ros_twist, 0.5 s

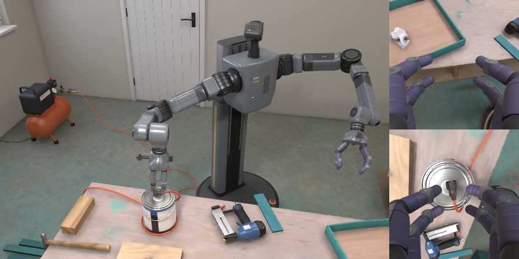R 347 -768 1019, -11 -3 -99, -87 48 8, 44, tips 22 -31 176, 22 32 176, -22 32 176, -22 -31 176. L 731 31 996, 43 -60 -67, -81 -59 0, 78, tips 22 48 176, 22 -49 176, -22 -49 176, -22 49 176. Camera 1422 -1269 2047, -71 45 -54, 55 84 -1

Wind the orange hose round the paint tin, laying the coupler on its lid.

right_twist: {linear: {x: -0.088, y: 0.080, z: 0.073}, angular: {x: -0.45, y: 0.03, z: 0.44}}
right_gripper: {position: 0.044}
right_thumb: {thumb_x: 0.000, thumb_y: 0.000, thumb_z: 0.000}
right_index: {index_x: 0.000, index_y: 0.000, index_z: 0.000}
right_middle: {middle_x: 0.000, middle_y: 0.000, middle_z: 0.000}
right_ring: {ring_x: 0.000, ring_y: 0.000, ring_z: 0.000}
left_twist: {linear: {x: 0.000, y: 0.000, z: 0.000}, angular: {x: 0.00, y: 0.00, z: 0.00}}
left_gripper: {position: 0.078}
left_thumb: {thumb_x: 0.000, thumb_y: 0.000, thumb_z: 0.000}
left_index: {index_x: 0.000, index_y: 0.000, index_z: 0.000}
left_middle: {middle_x: 0.000, middle_y: 0.000, middle_z: 0.000}
left_ring: {ring_x: 0.000, ring_y: 0.000, ring_z: 0.000}
